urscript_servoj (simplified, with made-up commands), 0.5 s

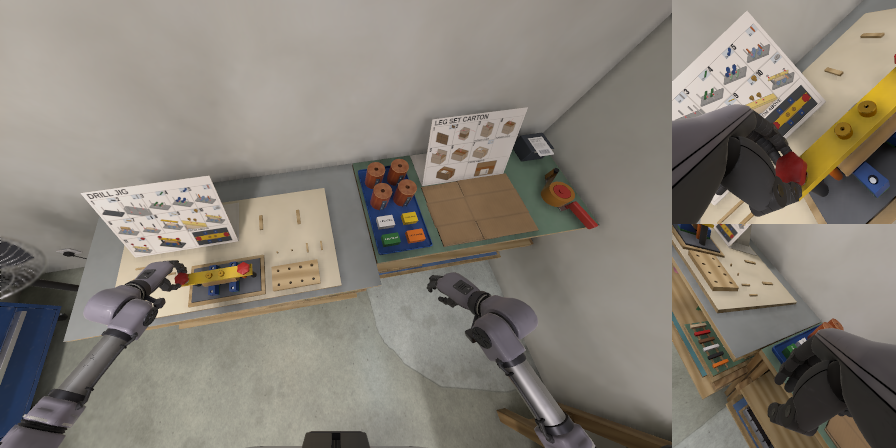R joints -34 41 129 41 -52 -13, 310 -319 188, 0 0 -100, 82 57 0, 22, tips 15 29 124, 22 66 126, 5 65 125, -11 40 66, -27 38 60. L joints -30 55 100 39 -30 18, 365 533 151, 0 1 -100, -100 -1 0, 29, tips 15 -25 124, 22 -69 126, 5 -69 126, -12 -43 56, -28 -40 50. Torso joints 638. Base. Head 0 66. Camera 220 0 928, 41 0 -91, 0 -100 0
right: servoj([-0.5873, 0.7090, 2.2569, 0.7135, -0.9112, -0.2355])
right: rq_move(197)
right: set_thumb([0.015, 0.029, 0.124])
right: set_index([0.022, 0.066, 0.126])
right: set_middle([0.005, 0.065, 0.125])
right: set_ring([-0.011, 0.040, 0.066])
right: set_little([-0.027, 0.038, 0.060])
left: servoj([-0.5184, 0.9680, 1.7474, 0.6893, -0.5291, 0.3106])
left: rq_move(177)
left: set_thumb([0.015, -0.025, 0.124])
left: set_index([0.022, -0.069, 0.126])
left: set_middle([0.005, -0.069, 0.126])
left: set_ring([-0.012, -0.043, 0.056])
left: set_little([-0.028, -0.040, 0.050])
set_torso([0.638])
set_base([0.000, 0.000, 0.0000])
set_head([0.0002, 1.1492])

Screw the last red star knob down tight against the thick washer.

right: servoj([-0.5925, 0.7153, 2.2577, 0.7134, -0.9056, -0.2315])
right: rq_move(198)
right: set_index([0.023, 0.067, 0.125])
right: set_little([-0.027, 0.037, 0.059])
left: servoj([-0.3874, 1.0738, 1.6075, 1.5432, -0.6773, -0.8026])
left: rq_move(217)
left: set_thumb([0.017, -0.056, 0.112])
left: set_index([0.020, -0.049, 0.120])
left: set_middle([0.005, -0.052, 0.118])
left: set_little([-0.027, -0.040, 0.051])
set_base([0.000, 0.000, 0.0003])
